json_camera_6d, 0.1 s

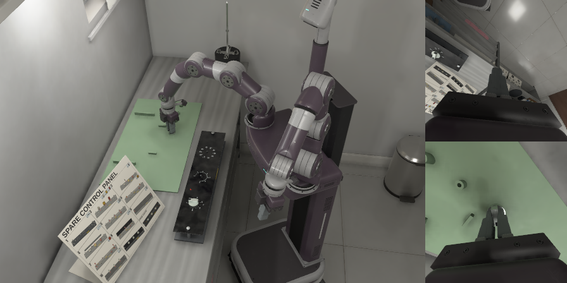R -210 -63 2179, 4 72 69, 67 49 -55, 12. L 167 245 1418, -17 76 63, 35 64 -68, 0. Base. Camera 2309, -3 -72 -69
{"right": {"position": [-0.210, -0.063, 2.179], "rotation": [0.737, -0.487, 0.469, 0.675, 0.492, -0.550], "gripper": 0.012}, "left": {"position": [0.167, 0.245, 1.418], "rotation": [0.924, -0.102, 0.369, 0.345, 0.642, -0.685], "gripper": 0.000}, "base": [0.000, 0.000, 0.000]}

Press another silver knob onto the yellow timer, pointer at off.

{"right": {"position": [-0.209, -0.070, 2.169], "rotation": [0.737, -0.487, 0.469, 0.675, 0.492, -0.550], "gripper": 0.000}, "left": {"position": [0.167, 0.245, 1.417], "rotation": [0.923, -0.102, 0.370, 0.345, 0.642, -0.684], "gripper": 0.000}, "base": [0.000, 0.000, 0.000]}
